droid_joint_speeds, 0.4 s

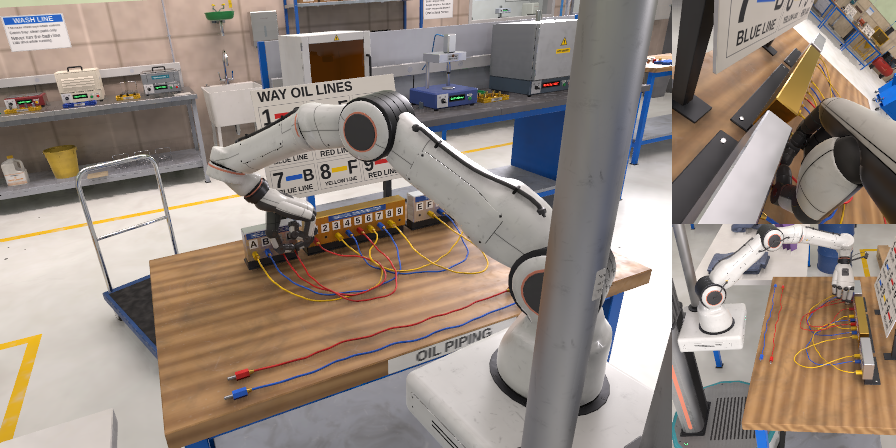R joints -24 52 60 -66 109 89, 697 153 45, -4 0 -100, -8 -100 0, 0, tips 24 55 155, 26 75 157, 9 64 89, -14 61 79, -32 59 72. Torso joints 530. Base. Camera -306 532 590, 82 -41 -41, -47 -88 -6

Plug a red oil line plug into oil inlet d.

[0.00, 0.00, 0.00, 0.00, 0.00, 0.00, 1.00, -0.005, -0.026, 0.013, -0.004, 0.023, 0.012, 0.000, 0.000, 0.000, 0.000, 0.000, 0.000, 0.000, 0.000, 0.000, 0.000, 0.000, 0.000, 0.000]
